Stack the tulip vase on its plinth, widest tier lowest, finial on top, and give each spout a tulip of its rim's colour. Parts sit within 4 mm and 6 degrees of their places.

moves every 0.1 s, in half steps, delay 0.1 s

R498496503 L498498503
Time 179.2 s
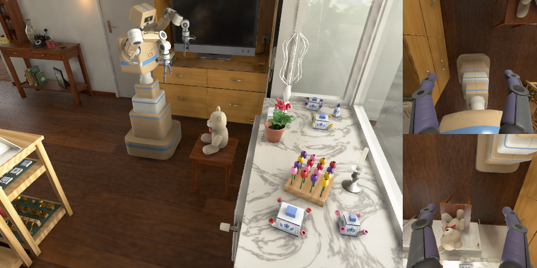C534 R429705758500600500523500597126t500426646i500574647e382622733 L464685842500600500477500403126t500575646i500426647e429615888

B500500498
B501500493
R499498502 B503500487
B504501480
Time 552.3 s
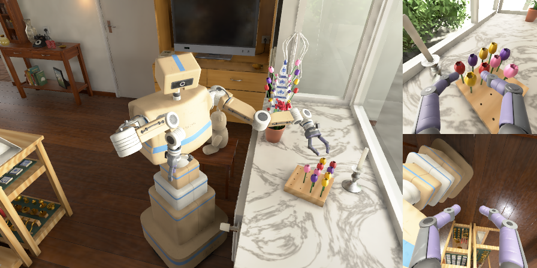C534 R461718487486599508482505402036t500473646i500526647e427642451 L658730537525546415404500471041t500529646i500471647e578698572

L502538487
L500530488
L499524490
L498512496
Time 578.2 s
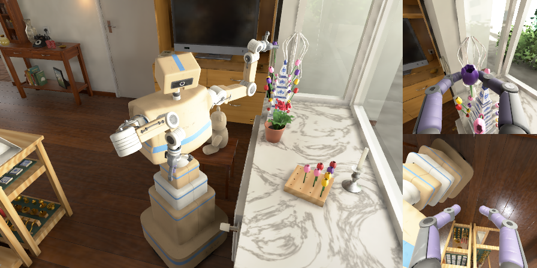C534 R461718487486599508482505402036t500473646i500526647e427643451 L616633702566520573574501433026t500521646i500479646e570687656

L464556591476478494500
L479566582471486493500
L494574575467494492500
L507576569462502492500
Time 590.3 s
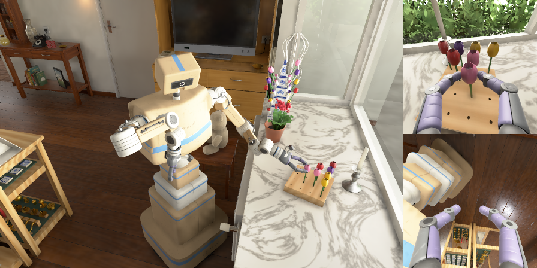C534 R461718487486599508482505402036t500473646i500526647e427642451 L632742519585534460457500410028t500522646i500478647e563732604

Lt500489496i500516494
Lt500489496i500517494
hold
hold
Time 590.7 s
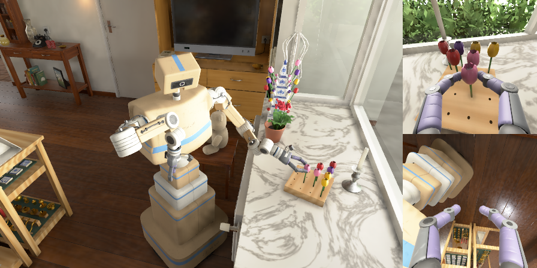C534 R461718487486599508482505402036t500473646i500526647e427642451 L632742519585534460457500410025t500521646i500479646e563732604

L497474501e511492498
L497452501e518486495
L498446503e517484492
L497450505498498499500e514486493
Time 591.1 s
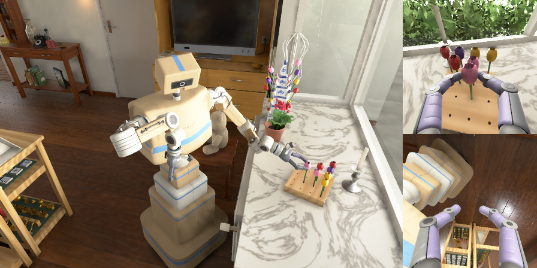C534 R461718487486599508482505402036t500473646i500526647e427642451 L632736519585534460457500410025t500521646i500479646e565731603

L496462514497496498500
L494474527493494496500
L492480552491488492500
L492482574488482490500
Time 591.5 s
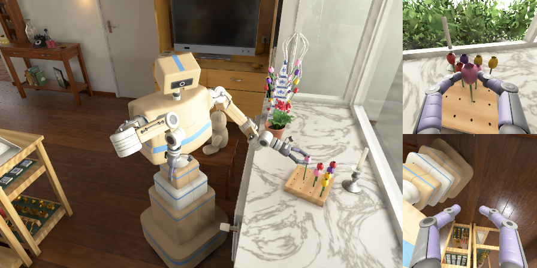C534 R461718487486599508482505402036t500473646i500526647e427642451 L631729524587530461460498408025t500521645i500479646e567729604

L496476590486478488500e479518517
L502468599485474490500e461534512
L512456599487474494500e455536499
L521444595489474495500e458532484
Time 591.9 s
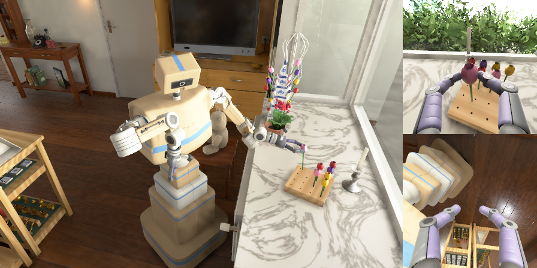C534 R461718487486599508482505402036t500473646i500526647e427642451 L631723542594521472474490404025t500521645i500479646e564732609

L529432586491476496500e466524461
L532424579491476499500e477512437
L534420575493478500500e489498411
L535414574494480501500e499480389
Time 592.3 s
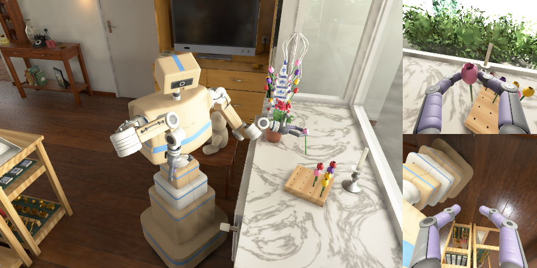C534 R461718487486599508482505402036t500473646i500526647e427642451 L638709560597519486489483402025t500521645i500479646e557736603

L533414570496482502500e504458366
L530412567495482504500e510428353
L528412566495482504500e516398355
L527410568498484503500e524374372
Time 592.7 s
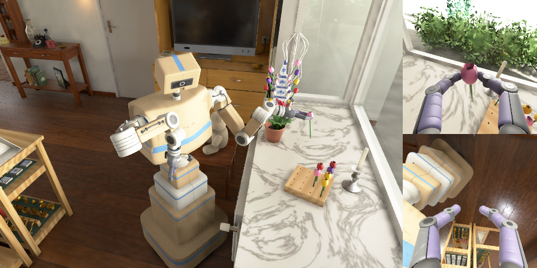C534 R461718487486599508482505402036t500473646i500526647e427642451 L645692575598521497501480402025t500521645i500479646e558728578

L522412569501486503500e529362404
L519410573501486503500e534356434
L514412574501488503500e531356460
L507414577502488501500e521360478
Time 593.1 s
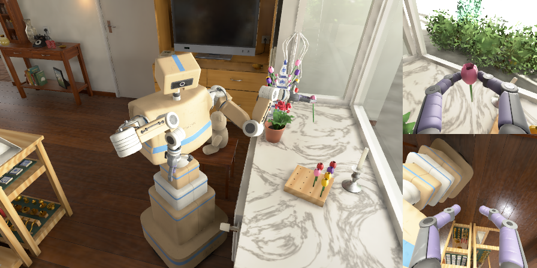C534 R461718487486599508482505402036t500473646i500526647e427642451 L651674589597522506511479403025t500521645i500479646e565700557

L501416579503490499500e512364489
L497418582506492499500e508368503
L490420584507492497500e502370516
L484426586507492497500e493382522
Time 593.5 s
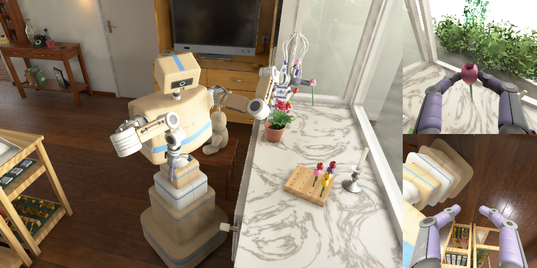C534 R461718487486599508482505402036t500473646i500526647e427642451 L651657606597522512516482403025t500521645i500479646e569670555

L479428587509492497500e485382531
L473430588509494497500e477386538
L470436590511494495500e474394547
L466438592511494495500e474406555
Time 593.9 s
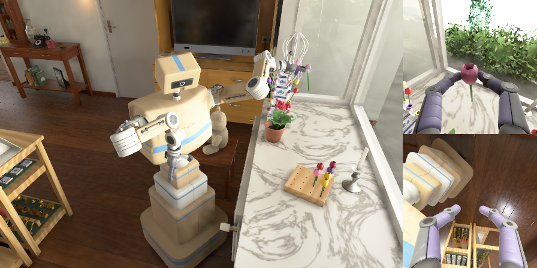C534 R461718487486599508482505402036t500473646i500526647e427642451 L647643624597519518520487403025t500521645i500479646e566644562

L463440593511494495500e476420558
L461444592511494495500e485440559
L457448594513492494500e481444562
L456452596512490496500e475448560
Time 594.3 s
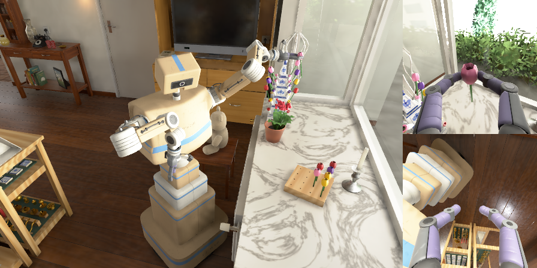C534 R461718487486599508482505402036t500473646i500526647e427642451 L640631644596514523524494403025t500521645i500479646e561626575

L456454593511490495500e480460559
L455458595508488496500e489472557
L455464597507484497500e494480553
L456468600506480499500e501488546
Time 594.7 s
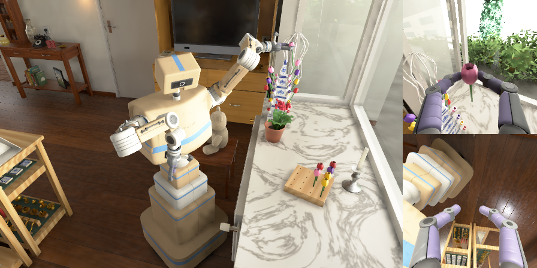C534 R461718487486599508482505402036t500473646i500526647e427643451 L631622664595509531531501405025t500521645i500479646e557616589

L458476600503476499500e513498542
L461484603498474499500e517504540
L465498604491472499500
L470512604486470500500
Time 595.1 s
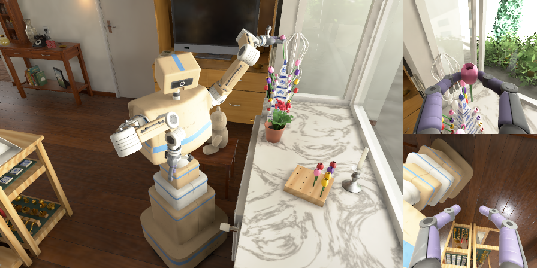C534 R461718487486599508482505402036t500473646i500526647e427642451 L623619686588509547547501412025t500521645i500479646e558614600

L477524600478470500500
L483536599474472500500
L491548594469478499500
L497556589465482499500
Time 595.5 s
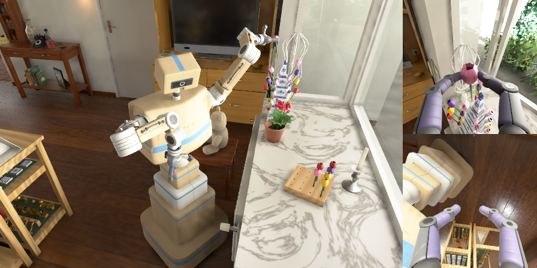C534 R461718487486599508482505402036t500473646i500526647e427642451 L619626708577519561563488424025t500521645i500479646e561616611

L501564589463486497500e513530585
L504568584463488497500e521546593
L508574575465490499500e516552592
L509570563468492498500e508554586
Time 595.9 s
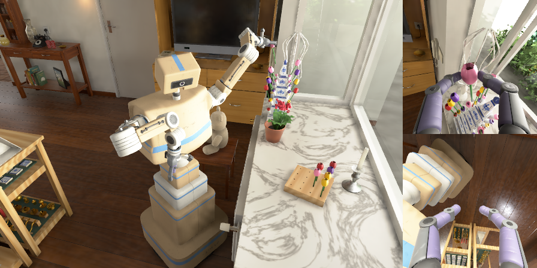C534 R461718487486599508482505402036t500473646i500526647e427643451 L620641727571535561570468436025t500521645i500479646e563622629

L510566547472494499500e510558571
L509560530479496498500e518560553
L508542510489498498500e523544523
L504526501496500499500
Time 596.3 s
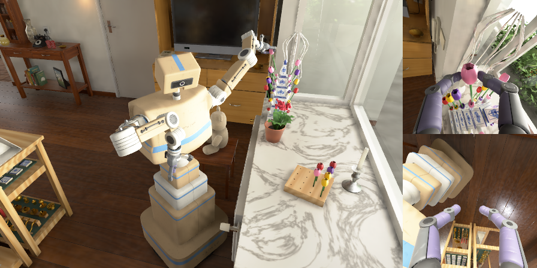C534 R461718487486599508482505402036t500473646i500526647e427643451 L623655735569546556572457446025t500521645i500479646e565634644

L501510498
hold
L497500501
hold
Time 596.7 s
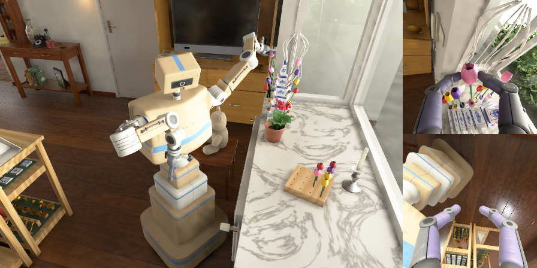C534 R461718487486599508482505402036t500473646i500526647e427643450 L624658735569546555572456446025t500521645i500479646e567637645

hold
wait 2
L498506496499500502500
L501518491
L505526489499502502500
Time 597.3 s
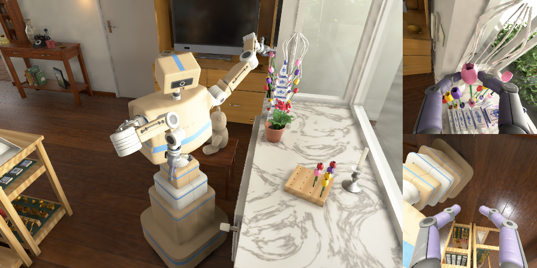C534 R461718487486599508482505402036t500473646i500526647e427643451 L624659735569546555572457446025t500521645i500479646e568637645

L505524489
L503524488
L503522488
L504522486
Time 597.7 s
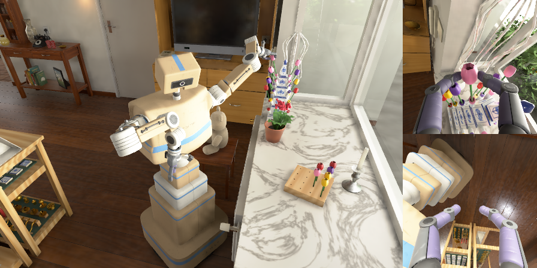C534 R461718487486599507482505402036t500473646i500526647e427643451 L625665732569547555572457446025t500521645i500479646e571640642

L503520488
L500512493
hold
hold
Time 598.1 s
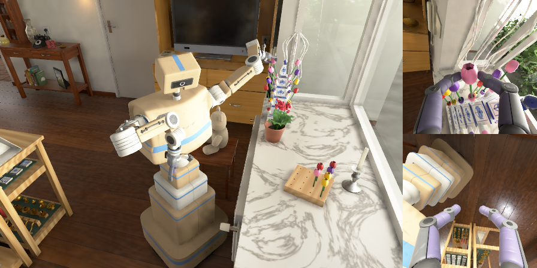C534 R461718487486599508482505402036t500473646i500526647e427643451 L627670730569547555572457446025t500521645i500479646e575642639

L497498501500500500500t500492498i500513496
Lt500497499i500504499
Lt500501500i500499500
Lt500503500i500497500
Lt500505500i500495500
Lt500507500i500493500
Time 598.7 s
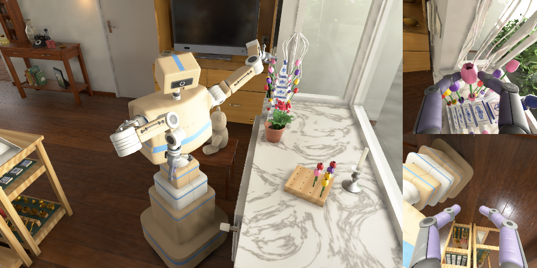C534 R461718487486599508482505402036t500473646i500526647e427643451 L627670730569547555572457446029t500523646i500477647e575643639

hold
Lt500503500i500497500
hold
hold
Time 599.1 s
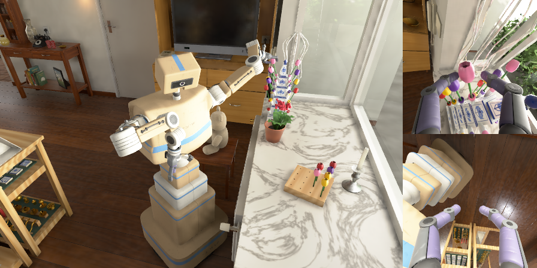C534 R461718487486599508482505402036t500473646i500526647e427643451 L627670730569547555572457446042t500529646i500471647e575643639

L484476499
L472458496
L467452492
L470456487503498499500
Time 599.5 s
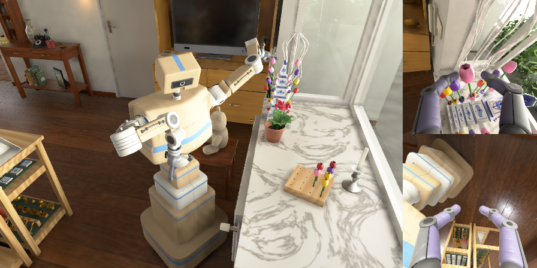C534 R461718487486599508482505402036t500473646i500526647e427643451 L624666730569547555572457446042t500529646i500471647e573640639

L479458474508498498500
L489456455516498498500
L499454432524496497500
L507452413531496496500
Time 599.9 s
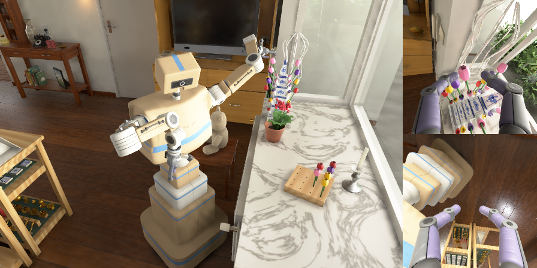C534 R461718487486599507482505402036t500473646i500526647e427643451 L620657724569543558572460444042t500529646i500471647e575638632

L514452402534496496500
L523458400534498496500
L532464404535502494500
L540470409532506495500
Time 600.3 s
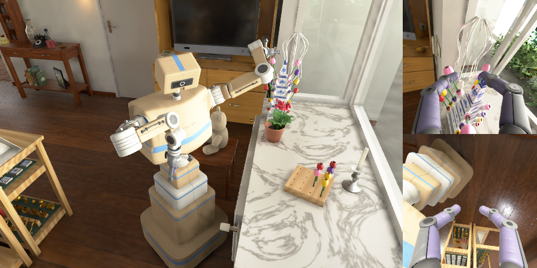C534 R461718487486599507482505402036t500473646i500526647e427643451 L623648705568526568573472438042t500529646i500471647e584646608

L552480417526514493500
L563492426519522493500
L567510431509530497500
L569522431504536501500
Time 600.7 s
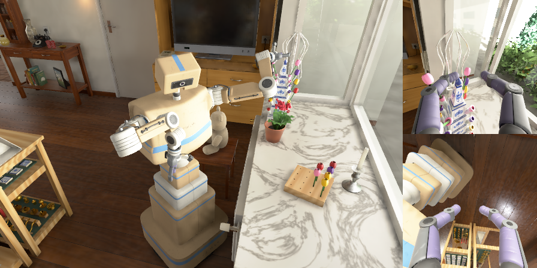C534 R461718487486599508482505402036t500473646i500526647e427642451 L635644687575509565565482427042t500529646i500471647e587658592

L565532430499538504500
L562540428497538508500
L558544426497536512500
L555546424497534515500
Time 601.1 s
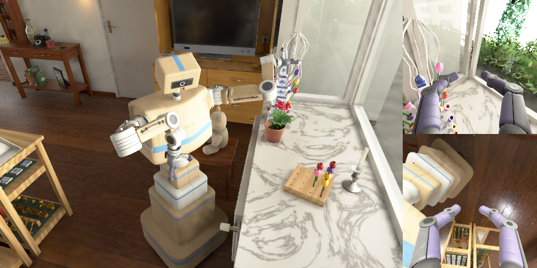C534 R461718487486599508482505402036t500473646i500526647e427642451 L650651671590511543544484412042t500529646i500471647e587660589

L549546422499532516500
L546548420499532516500
L541548419501530517500
L539546418501530517500
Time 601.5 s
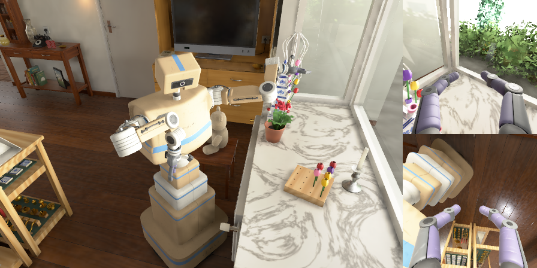C534 R461718487486599508482505402036t500473646i500526647e427642451 L662662654595522521524487404042t500529646i500471647e587662588

L538548417502532518500
L536550416503532517500
L533550414503532517500
L529548412503532517500
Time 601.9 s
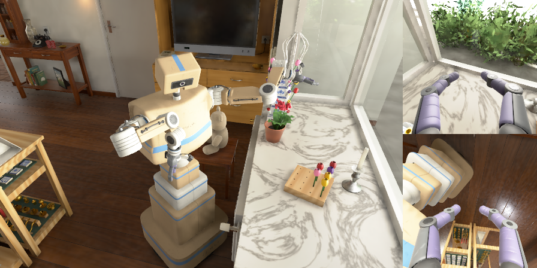C534 R461718487486599508482505402036t500473646i500526647e427642451 L671674636594534501504491401042t500529646i500471647e587664587

L526550409506534516500
L522550409507534514500
L517548408507534514500
L514546409507534514500
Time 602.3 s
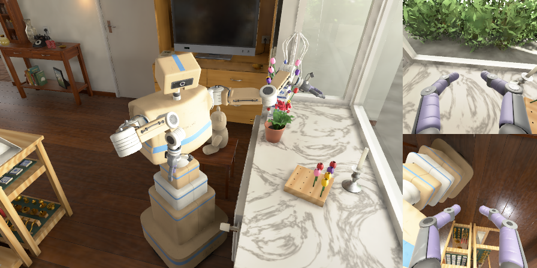C534 R461718487486599508482505402036t500473646i500526647e427642451 L677685616587545481482494402042t500529646i500471647e587667586

L508546407508534513500
L504546407508536510500
L499546403509538508500
L492542406507536507500
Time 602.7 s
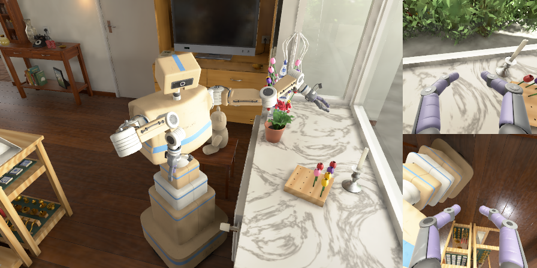C534 R461718487486599508482505402036t500473646i500526647e427642451 L680697595575555463458497409042t500529646i500471647e587669586

L485540406507536507500
L477540408507538504500
L469538408505538503500
L465536408505538503500
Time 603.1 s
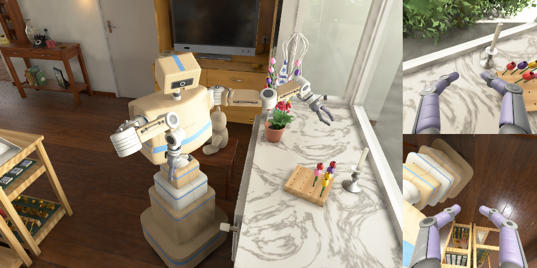C534 R461718487486599508482505402036t500473646i500526647e427642451 L677707575560561448435499424042t500529646i500471647e587671585

L458536408503538502500
L453534407504540501500
L448532411503538499500e494508487
L445532413500538500500
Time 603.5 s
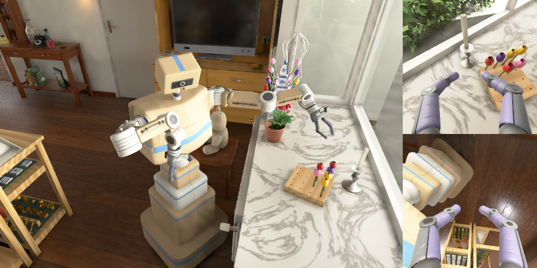C534 R461718487486599508482505402036t500473646i500526647e427642451 L669715555543564436417500445042t500529646i500471647e586674582

L444530418500536500500
L443530422500534500500
L449526433498528499500
L456522447498522499500
